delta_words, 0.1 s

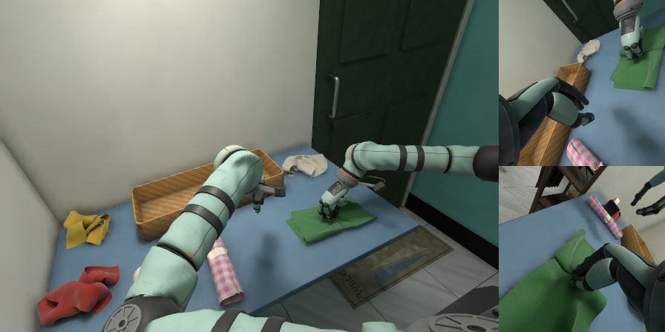R 191 577 557, 0 100 0, -94 0 -35, 1, tips 13 28 105, 18 41 105, 3 41 105. L -14 449 490, 0 100 -1, -17 -1 -98, 16, tips 13 -25 104, 18 -54 105, 3 -54 105. Base. Camera 1370, -5 56 83, 100 8 0

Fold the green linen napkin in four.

R right 1 down 3 tipaway 0 close 1t503526490i498486493m501494497 L right 0 open 1t500500500i500500500m500500500 B500500500
